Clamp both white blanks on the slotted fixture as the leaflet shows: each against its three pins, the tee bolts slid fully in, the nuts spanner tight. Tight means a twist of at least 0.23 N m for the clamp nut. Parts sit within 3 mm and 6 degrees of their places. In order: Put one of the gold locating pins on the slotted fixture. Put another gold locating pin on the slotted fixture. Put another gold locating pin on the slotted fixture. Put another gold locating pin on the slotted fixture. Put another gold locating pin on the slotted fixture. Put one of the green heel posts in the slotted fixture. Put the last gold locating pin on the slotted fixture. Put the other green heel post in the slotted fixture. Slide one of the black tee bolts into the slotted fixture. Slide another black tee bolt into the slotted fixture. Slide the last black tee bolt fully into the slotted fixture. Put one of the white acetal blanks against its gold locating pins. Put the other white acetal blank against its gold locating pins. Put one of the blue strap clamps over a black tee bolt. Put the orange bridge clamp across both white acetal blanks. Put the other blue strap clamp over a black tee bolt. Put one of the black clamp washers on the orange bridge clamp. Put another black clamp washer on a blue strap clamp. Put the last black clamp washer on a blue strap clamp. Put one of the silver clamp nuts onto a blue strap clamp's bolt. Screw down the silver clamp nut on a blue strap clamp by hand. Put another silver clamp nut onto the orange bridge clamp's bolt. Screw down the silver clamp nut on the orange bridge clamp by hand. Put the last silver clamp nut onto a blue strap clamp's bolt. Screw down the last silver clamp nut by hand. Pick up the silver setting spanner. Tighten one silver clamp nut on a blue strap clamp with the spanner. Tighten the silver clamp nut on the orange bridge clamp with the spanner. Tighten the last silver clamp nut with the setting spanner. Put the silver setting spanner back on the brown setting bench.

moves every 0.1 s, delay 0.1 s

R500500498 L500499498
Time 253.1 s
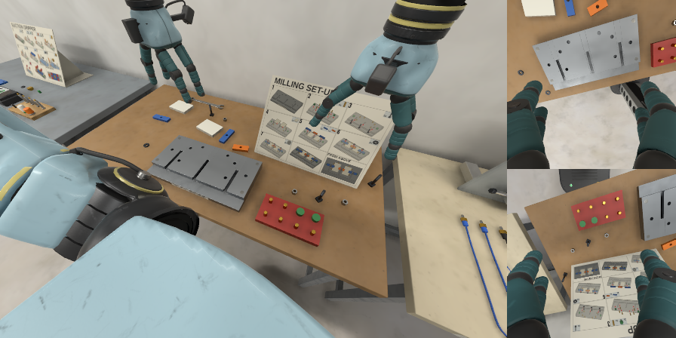C552 R545547310500600500422500562111t519434631i519566631m481566631r481434631e579506242 L455547351500600500578500437112t519566631i519434631m481434631r481566631e408507292 E539552

E490499
E465498
E431496
E400494
E383492
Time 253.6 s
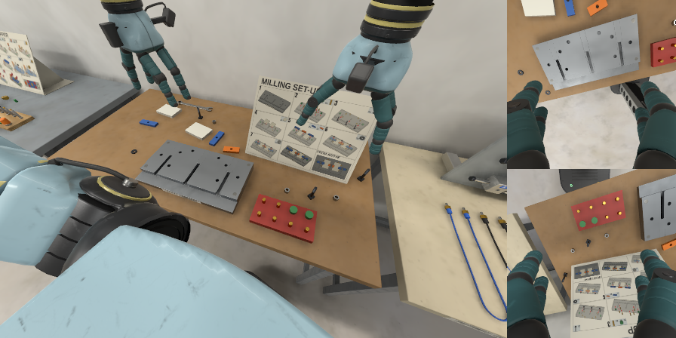C552 R540547313500600500418500557111t519434631i519566631m481566631r481434631e578506247 L447547347500600500582500443112t519566631i519434631m481434631r481566631e404507286 E535552

E385492
E407494
E441496
R501499499
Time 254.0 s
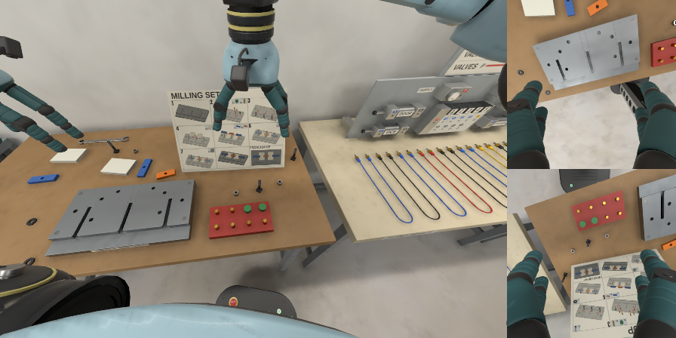C550 R496548321500600500401500510111t519434631i519566631m481566631r481434631e561506282 L398548306500600500599500490112t519566631i519434631m481434631r481566631e390508232 E506550

hold
hold
hold
hold
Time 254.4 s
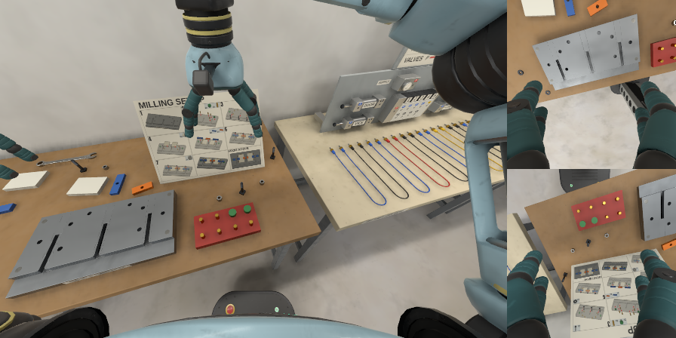C550 R487548320500600500400500500111t519434631i519566631m481566631r481434631e555506288 L391548295500600500600500500112t519566631i519434631m481434631r481566631e391508220 E500550

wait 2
R501495498e499496500 L501495499e500496501
R501488498e499489500 L501488499e500489501
R501479499e499481500 L501479499e500480501
R502471499e499475500 L501471499e500474501
R502466499e498471499 L502465498e500470502
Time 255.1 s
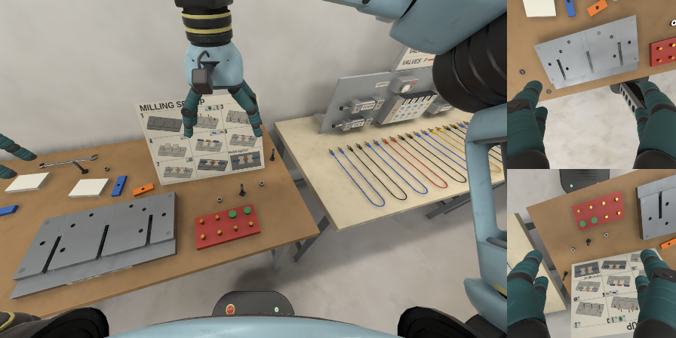C550 R487548320500600500400500500111t519434631i519566631m481566631r481434631e555507288 L391548295500600500600500500112t519566631i519434631m481434631r481566631e391509220 E500550

R502466499e498470500 L502466499e500470502
R501467498e498470500 L502467499e500470501
R501470498e499471500 L501469499e500470501
R501470499e499471500 L501469499e500471501
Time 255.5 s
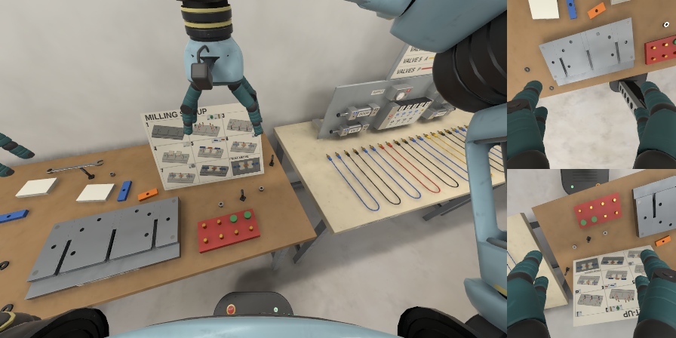C550 R487546320500600500400500500111t519434631i519566631m481566631r481434631e555507288 L391547296500600500600500500112t519566631i519434631m481434631r481566631e391509221 E500550

R501471499e499472500 L501471498e500471500
R501470499e499472500 L501470498e500471501
R501471498e499472501 L501471498e500471500
R502472498e500472501 L501471499e499471501
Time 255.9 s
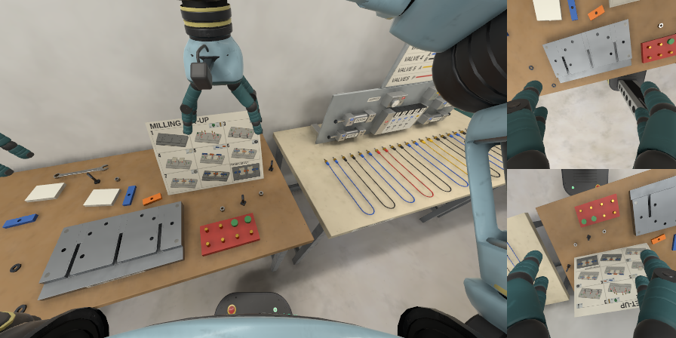C550 R487546320500600500400500500111t519434631i519566631m481566631r481434631e555507288 L391546295500600500600500500112t519566631i519434631m481434631r481566631e391509220 E500550

R502477499e501472501 L501476499e498472500
R502483499e501478501 L502483499e498479500
R501491499
hold
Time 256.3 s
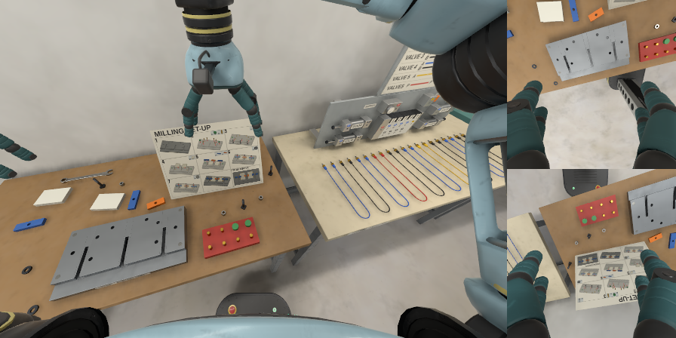C550 R487548320500600500400500500111t519434631i519566631m481566631r481434631e555507288 L391548295500600500600500500112t519566631i519434631m481434631r481566631e391508220 E500550

L501498499
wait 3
L501500498
L499507498500497499500e496505501
L496521498498492497500e489514502
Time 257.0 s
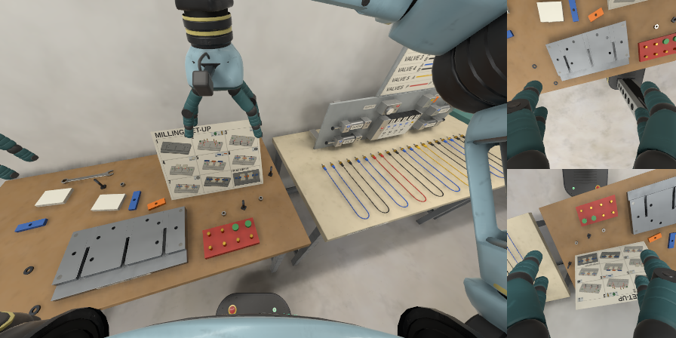C550 R487548320500600500400500500111t519434631i519566631m481566631r481434631e555506288 L391548295500600500600500500112t519566631i519434631m481434631r481566631e391508220 E500550

L494540499496485495500e480526505
L496560500494480494500e472539509
L504579503491476493500e467552515
L519593506489474493500e466563523
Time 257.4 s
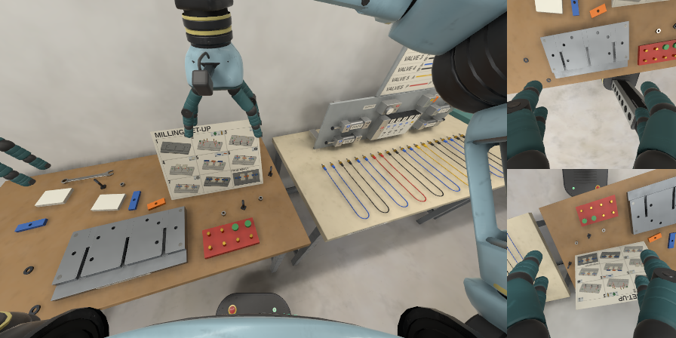C550 R487548320500600500400500500111t519434631i519566631m481566631r481434631e555506288 L389558295505600497599495512112t519566631i519434631m481434631r481566631e386514221 E500550

L540603510487475494500e468572534
L563605512487477496500e474578545
L586600511488482499500e483578556
L604589508491487502500e494576565
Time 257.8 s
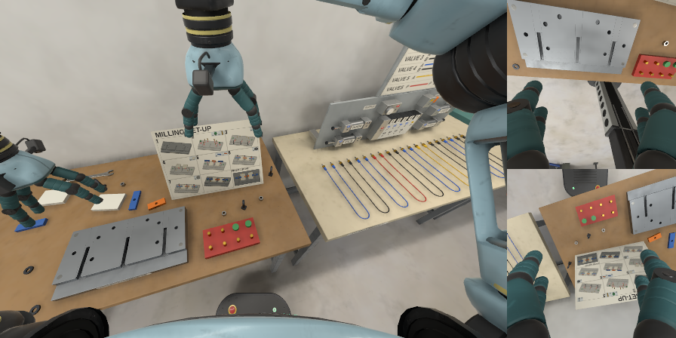C550 R487548320500600500400500500111t519434631i519566631m481566631r481434631e556506288 L398589298515598486591492540112t519566631i519434631m481434631r481566631e376535230 E500550

L615575502495491504500e507567571
L618559494499495505500e518557573
L614544487503498506500e525544572
L602531480506500506500e531531568
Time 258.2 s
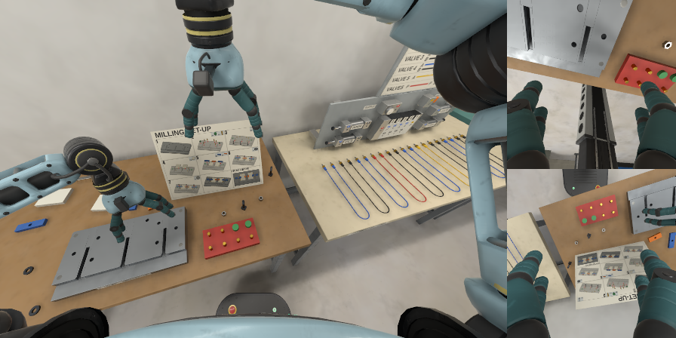C550 R487548320500600500400500500111t519434631i519566631m481566631r481434631e556506288 L430615299514597479586499552112t519566631i519434631m481434631r481566631e376558251 E500550

L586521476507501504500e532522558
L567514476507501503500e529514546
L549509479506501501500e522508533
L530505485
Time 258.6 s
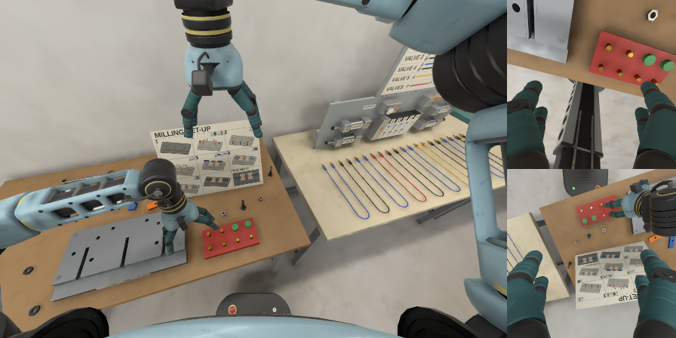C550 R486548320500600500400500500111t519434631i519566631m481566631r481434631e555506288 L459624293507598484586502551112t519566631i519434631m481434631r481566631e385567270 E500550

L516502491
hold
hold
hold
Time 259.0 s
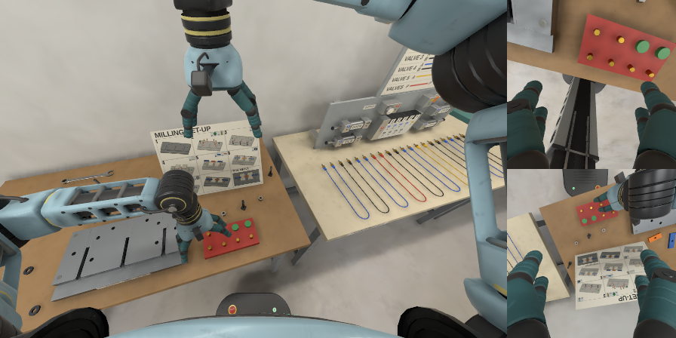C550 R486548320500600500400500500111t519434631i519566631m481566631r481434631e555506288 L466626290507599488586500551112t519566631i519434631m481434631r481566631e389568276 E500550

hold
hold
hold
L502499498
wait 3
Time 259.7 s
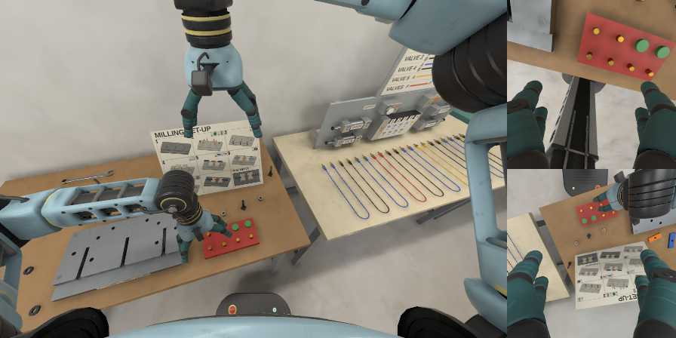C550 R486548320500600500400500500111t519434631i519566631m481566631r481434631e555506288 L466626290507599488586500551112t519566631i519434631m481434631r481566631e389568276 E500550

R503499499t500501500i500499500m500499500r500501500 Lt500499500i500501500m500501500r500499500
R508499504t500512500i500488500m500488500r500512500 Lt500488500i500512500m500512500r500488500
R515500510
R526500519t500511500i500489500m500489500r500511500 Lt500489500i500511500m500511500r500489500
R537500528t500511499i500490499m500490499r500510499 Lt500489500i500511500m500511500r500489500
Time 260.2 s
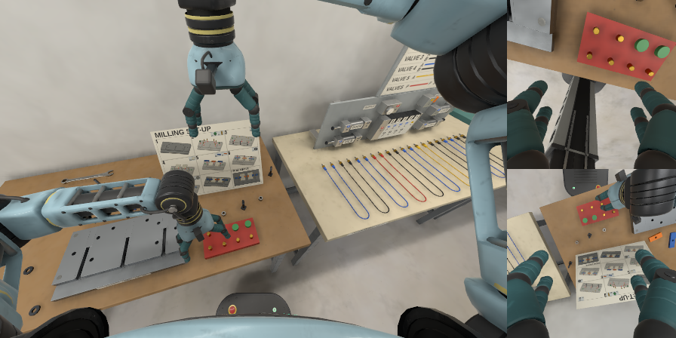C550 R488548321500600500400500500097t519444632i519557632m481557632r481443632e556507288 L467625290507599488586500551098t519557631i519442632m481442632r481558632e389568276 E500550

R549500536t500511500i500489500m500489500r500511500e526507506 Lt500489500i500511500m500511500r500489500
R560500542t500511500i500489500m500489500r500511500e530508505 Lt500489500i500511500m500511500r500489500
R570499546t500512500i500489500m500489500r500511500e533509504 Lt500489500i500510500m500510500r500489500
R576499546t500512500i500489500m500489500r500511500e534511503 Lt500489500i500511500m500511500r500489500
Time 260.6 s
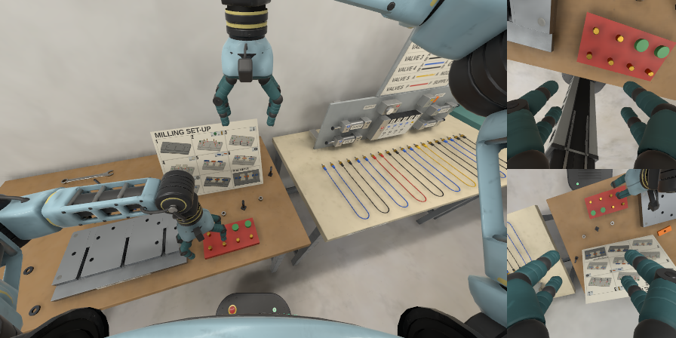C550 R498548330500600500400500500075t519455631i519547631m481547631r481453631e564509290 L467626290507599488586500551076t519545631i519453632m481453632r481547632e389568276 E500550

R581500543t500512500i500489500m500489500r500511500e535512501 Lt500489500i500511500m500511500r500489500
R585500538t500505500i500489500m500489500r500511500e535512499 Lt500488500i500511500m500511500r500488500
R588500531t500504500i500495500m500495500r500505500e537511496 Lt500488500i500512500m500512500r500488500
R591500524t500501500e539510493 Lt500494500i500512500m500512500r500488500
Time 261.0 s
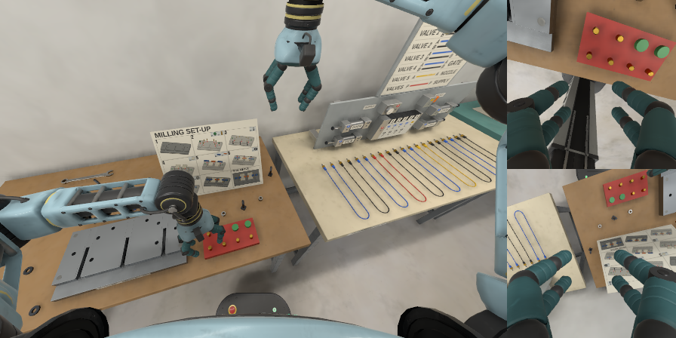C550 R524548345499600500400499500046t519470631i519533632m481533632r481467632e575512290 L466625290507599488586500551047t519530632i519467632m481467632r481533632e389568276 E500550

R593500512t500507499i500493499m500493499r500507499e543509488 Lt500494499i500506499m500506499r500494499
R593500501t500501500i500498500m500498500r500502500e547509482 Li500506499m500506499r500494499
R592501487i500498500m500498500r500502500e553510474 Lt500494499i500508498m500508498r500492498
R589503474e557512466 Lt500499500i500503500m500503500r500497500
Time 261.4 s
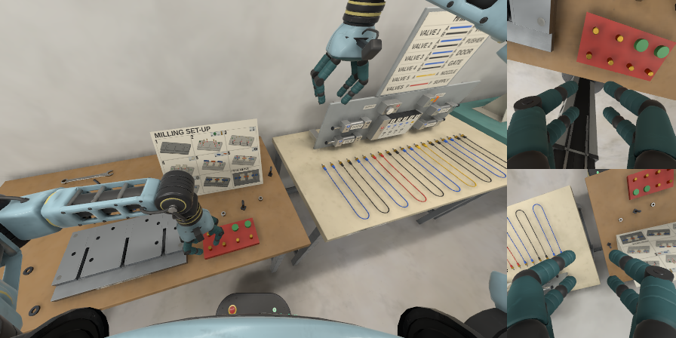C550 R552548352499600500400499500037t519474631i519527631m481527631r481473631e588515287 L466625289507599487586500551028t519521631i519477631m481477631r481523631e389568276 E500550

R583508461e560516457 Lt500495499i500508498m500508498r500492498
R577513450e559521451 Lt500502501i500499501m500499501r500502501
R568520441 Lr500502501
R561526435
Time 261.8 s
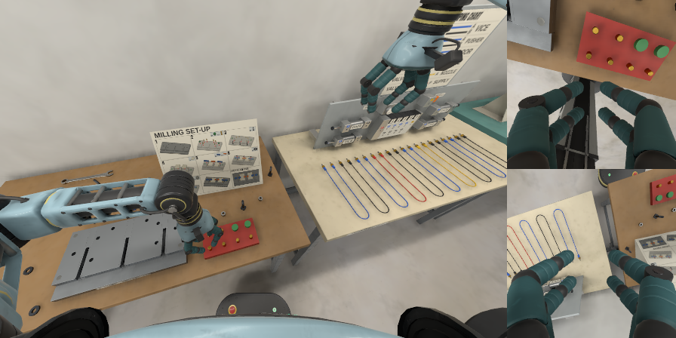C550 R579550342500600501400500500039t519472631i519528631m481528631r481472631e607519274 L466625289507599487586500551018t519517630i519483630m481483630r481516630e389568276 E500550

R553533431 Lt500501500
R547539430
R540546430
R535552432
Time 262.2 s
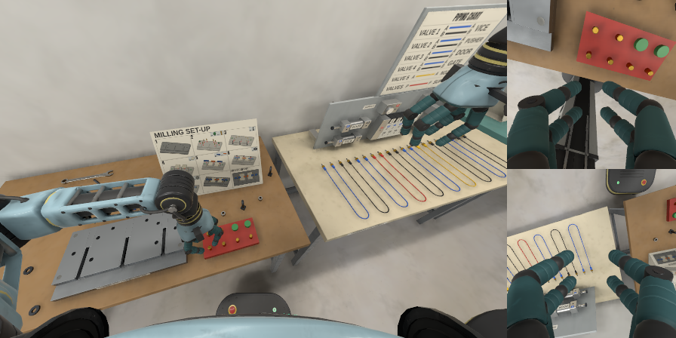C550 R597560323500600501400500500039t519472631i519528631m481528631r481472631e623533256 L466625290507599487586500551024t519520631i519480631m481480631r481519631e388568276 E500550

R529559435
R524565439499500500500
R519572445
R516576452e487537432
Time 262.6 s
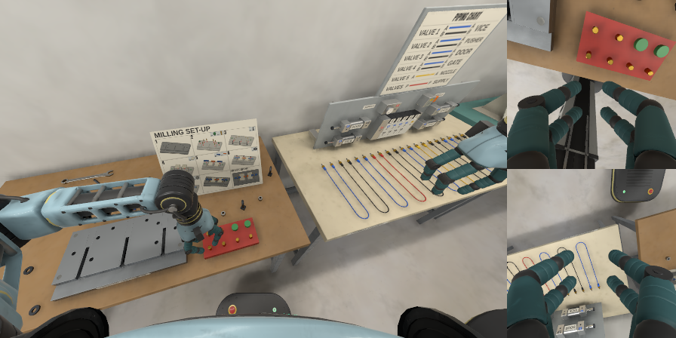C550 R608577303500600501400500500039t519472631i519528631m481528631r481472631e628554236 L466625290507599487586500551024t519520631i519480631m481480631r481520631e388568276 E500550

R512580460e485515436
R510579468e485504446
R507573476
R504565484
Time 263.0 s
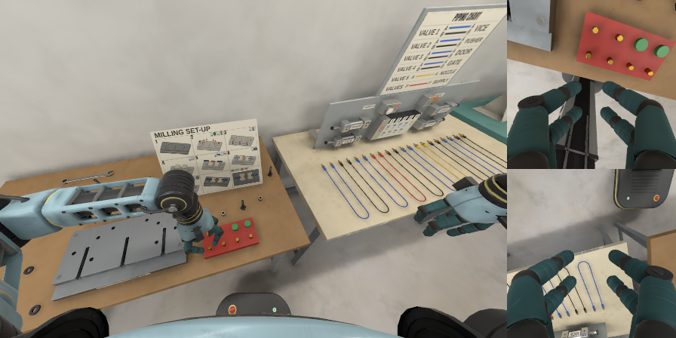C550 R612602290499600500400499500039t519472631i519528631m481528631r481472631e624564216 L466625290507599488586500551024t519520631i519480631m481480631r481520631e388568276 E500550

R502556490
R500546494e498499495
R500530496e498503497 L499501499
R499516497e499502499 L499502499
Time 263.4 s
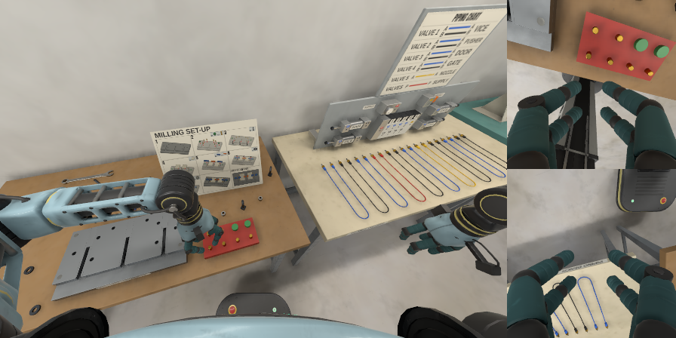C550 R614621286500600500400500500039t519472631i519528631m481528631r481472631e622563210 L466626290507599487586500551024t519520631i519480631m481480631r481520631e389568276 E500550

L499503498
L499505498
L499506499
L499507499
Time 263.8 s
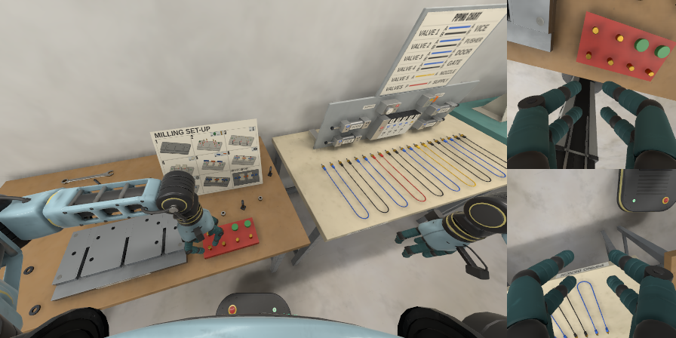C550 R614626286500600500400500500039t519472631i519528631m481528631r481472631e622564210 L466626290507599488586500551024t519520631i519480631m481480631r481520631e389568276 E500550

L499508499
L499509499
L500509499
L500510499
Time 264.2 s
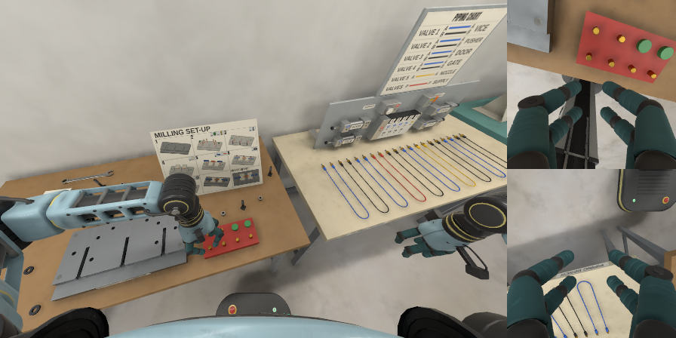C550 R614626286500600500400500500039t519472631i519528631m481528631r481472631e622564210 L466629290507599487586500551024t519520631i519480631m481480631r481520631e389569276 E500550

L500511499
L499512499
L499513499
L499514499
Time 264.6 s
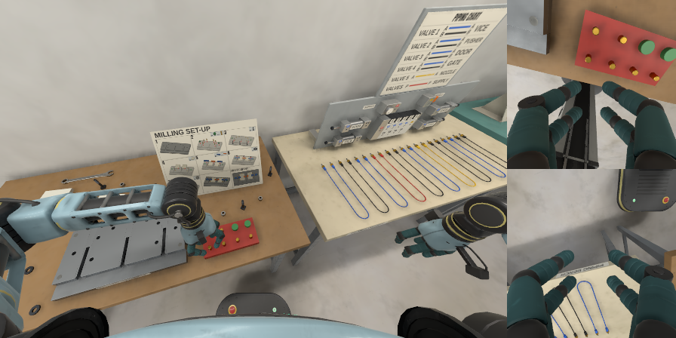C550 R614626286500600500400500500039t519472631i519528631m481528631r481472631e622564210 L466632290507599487586500551024t519520631i519480631m481480631r481520631e389571276 E500550

L499514499501500500500
L499513499
L499512499
L499511499
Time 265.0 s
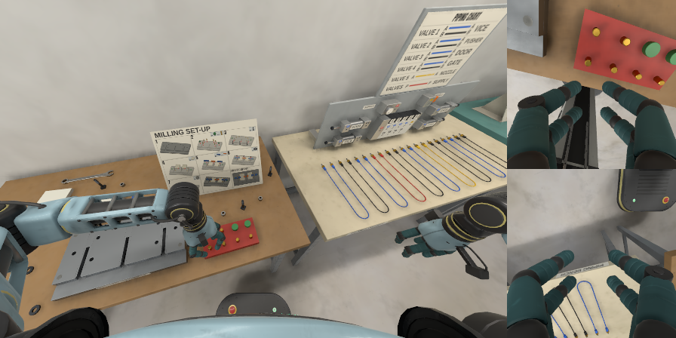C550 R614626286500600500400500500039t519472631i519528631m481528631r481472631e622564210 L466637290507599488586500551024t519520631i519480631m481480631r481520631e389572275 E500550

L499510499
L499509499
L499509499
L499508499
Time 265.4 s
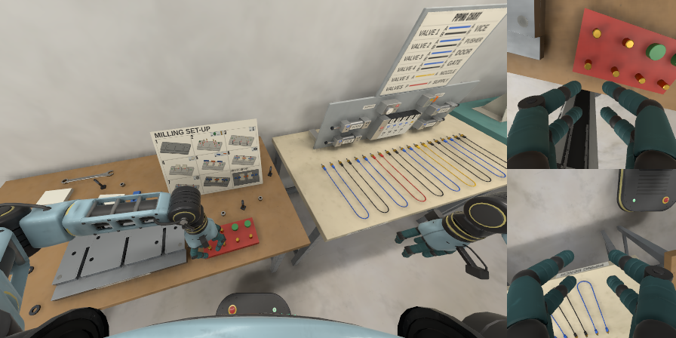C550 R614626286500600500400500500039t519472631i519528631m481528631r481472631e622564210 L466640290507599488586500551024t519520631i519480631m481480631r481520631e390574275 E500550

L499507499
L500506499
L500505499
L500504499
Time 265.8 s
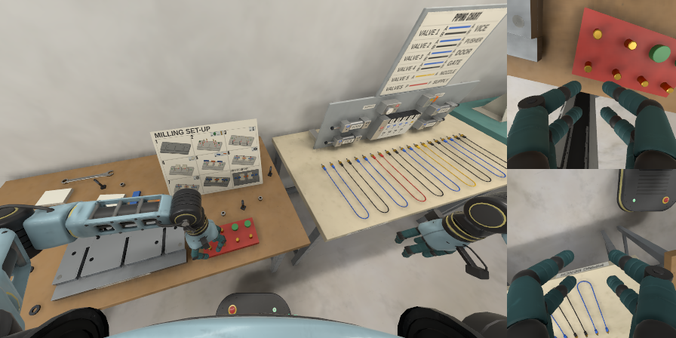C550 R614626286500600500400500500039t519472631i519528631m481528631r481472631e622564210 L466643290507599488586500551024t519520631i519480631m481480631r481520631e390574275 E500550

hold
hold
hold
L499500499
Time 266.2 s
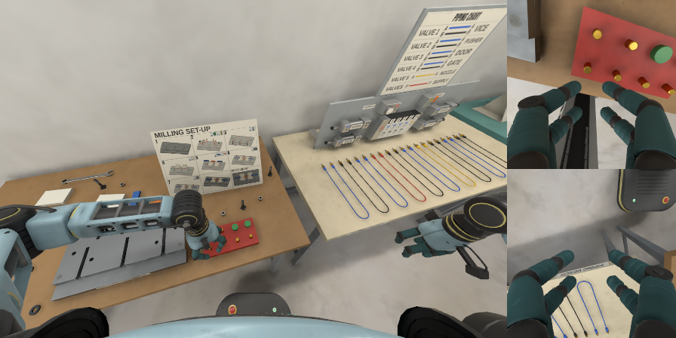C550 R614626286500600500400500500039t519472631i519528631m481528631r481472631e622564210 L466644290507599488586500551024t519520631i519480631m481480631r481520631e390575275 E500550

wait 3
L499500499
R499499499 L498500499
hold
L498500499
hold
R499499498
hold
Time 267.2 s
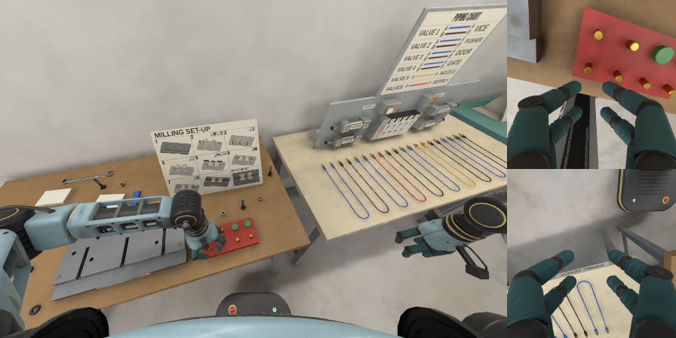C550 R614625286500600500400500500039t519472631i519528631m481528631r481472631e622564210 L466644290507599488586500551024t519520631i519480631m481480631r481520631e390575275 E500550

hold
R499499499 L499501499
R498499500
hold
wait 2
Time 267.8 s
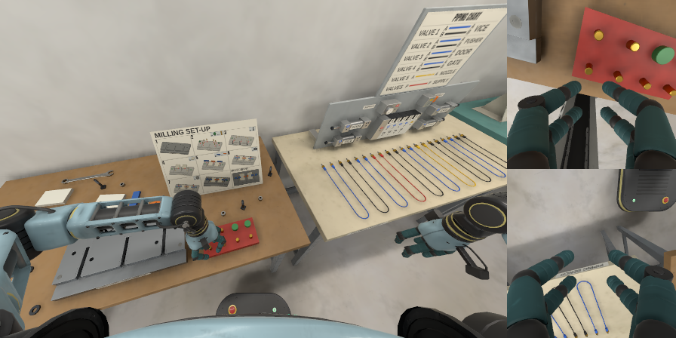C550 R613625286500600500400500500039t519472631i519528631m481528631r481472631e622564210 L466644290507599488586500551024t519520631i519480631m481480631r481520631e390575275 E500550

hold
L497504499
L496509499
L495516499
L496521499
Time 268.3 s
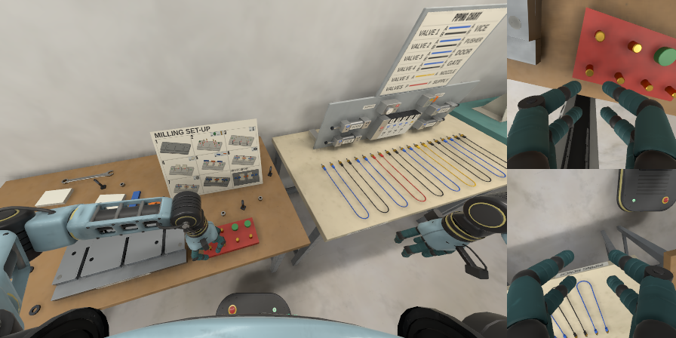C550 R613625286500600500400500500039t519472631i519528631m481528631r481472631e622564210 L465646290507599488586500551024t519520631i519480631m481480631r481520631e390575274 E500550

L498525499
L499526499
L499520499
hold
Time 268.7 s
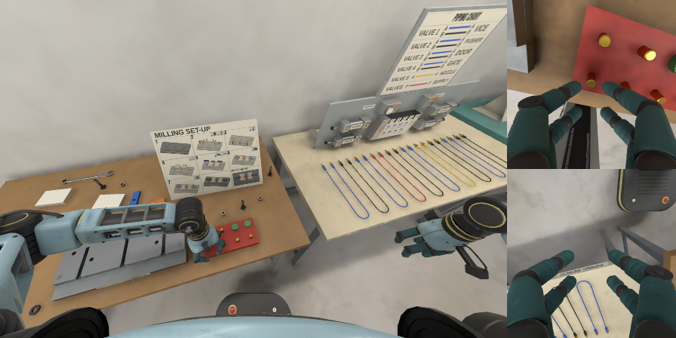C550 R613625286500600500400500500039t519472631i519528631m481528631r481472631e622564210 L465653290507599488586500551024t519520631i519480631m481480631r481520631e391578274 E500550

hold
hold
hold
L500500499t500495500i500506500m500506500r500495500
hold
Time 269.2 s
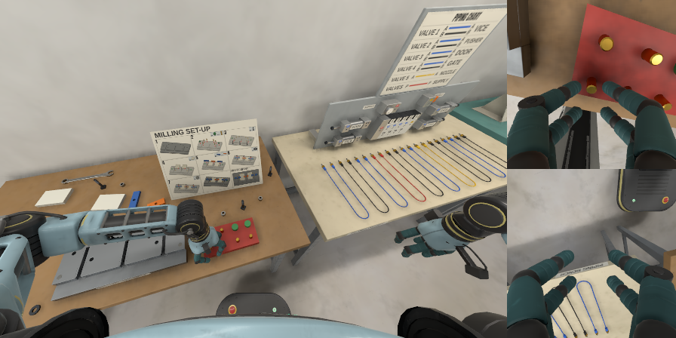C550 R613625286500600500400500500039t519472631i519528631m481528631r481472631e622564210 L465655290507599488586500551023t519520631i519480631m481480631r481519631e391579274 E500550

Lt500495500r500494500
Lt500495500i500506500m500506500r500494500
Lt500498499i500503499m500503499r500498499
Lt500495498i500508497m500508497r500493497
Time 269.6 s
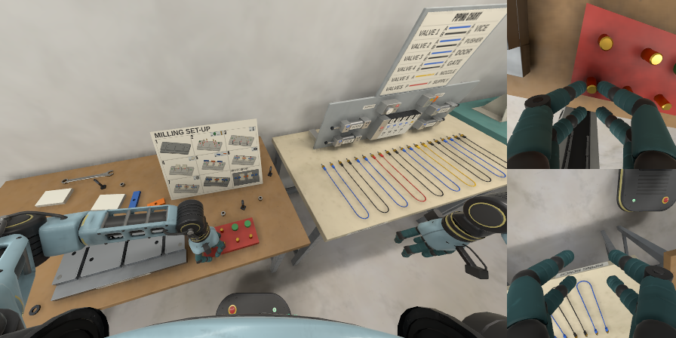C550 R613625286500600500400500500039t519472631i519528631m481528631r481472631e622564210 L465655290507599488586500551010t519513631i519487631m481487631r481513631e391579274 E500550

Lt500492497i500512495m500511495r500489495
Lt500492497i500513495m500512495r500488495
L499499499m500508497r500492497
L499495499
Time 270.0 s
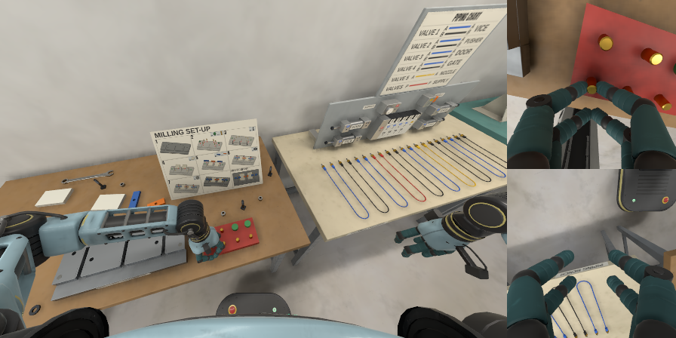C550 R613625286500600500400500500039t519472631i519528631m481528631r481472631e622564210 L465655290507599488586500551007t519512630i519489631m481494628r481506628e391579274 E500550

L499490499i500512495
L499483499
L498477499
L489472500
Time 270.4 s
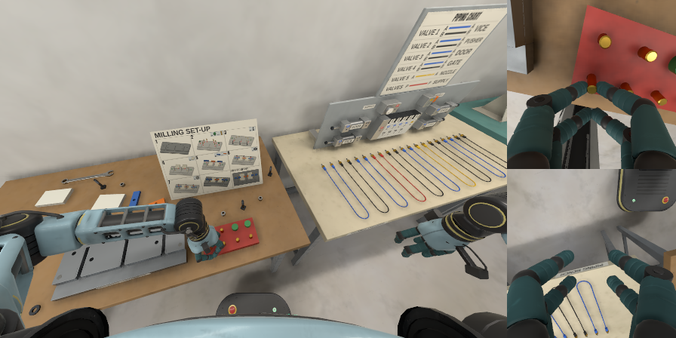C550 R613625286500600500400500500039t519472631i519528631m481528631r481472631e622564210 L465652290507599488586500551007t519512630i519489631m481494629r481506629e391578273 E500550

L476470501
L458475503
L443482504
L432490504
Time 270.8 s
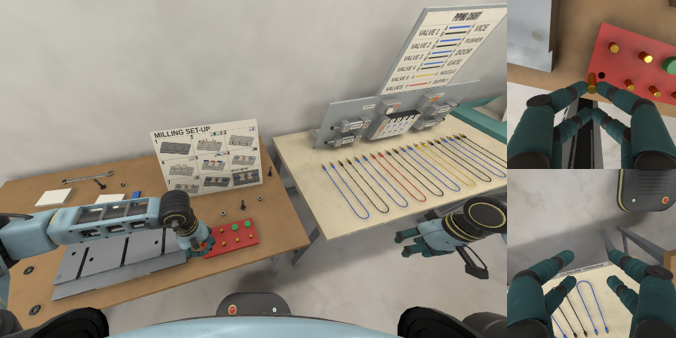C550 R613625286500600500400500500039t519472631i519528631m481528631r481472631e621564210 L457644291507599488586500551007t519512630i519489631m481494629r481507629e385572270 E500550

L427495505
L424498505
L424499505
L423499505
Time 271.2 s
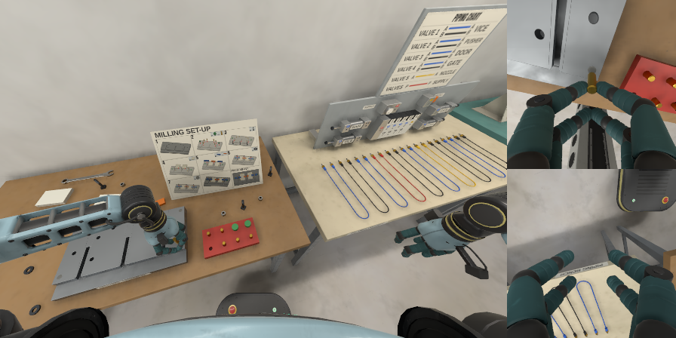C550 R613625286500600500400500500039t519472631i519528631m481528631r481472631e622564210 L435642293508599488586499551007t519512630i519489631m481494629r481507629e377562255 E500550

L424499505
L424500505
L424500505
L423499505
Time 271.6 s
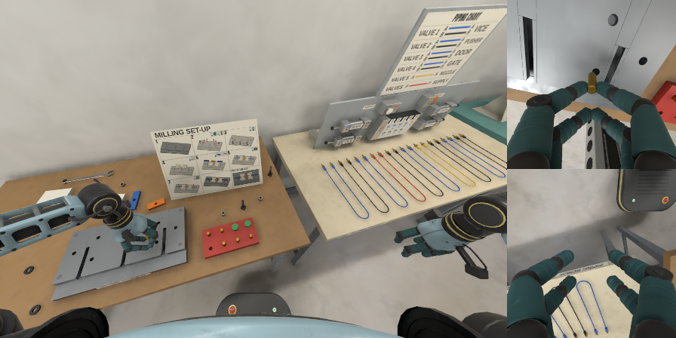C550 R613625286500600500400500500039t519472631i519528631m481528631r481472631e622564210 L411642295508599488586499551007t519512630i519489631m481494629r481507629e373554243 E500550

L423499505
L424499505
L426499505
L430499504
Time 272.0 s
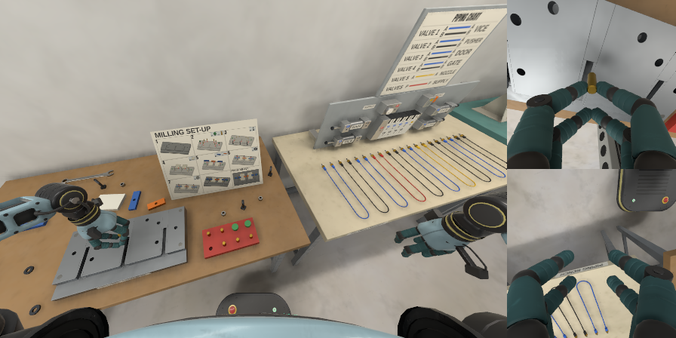C550 R613625286500600500400500500039t519472631i519528631m481528631r481472631e622564210 L388642297508599488586499551007t519512630i519489631m481494629r481507629e373551237 E500550

L436499504
L445499503
L455500502
L470505501
